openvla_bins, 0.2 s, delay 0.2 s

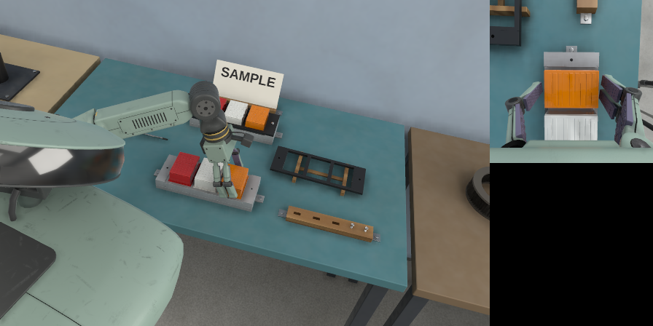R -29 42 1155, 25 74 62, -24 67 -70, 97. Base. Camera 894, 10 -71 -70

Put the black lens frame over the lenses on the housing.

128 123 123 128 128 128 247 128 128 128
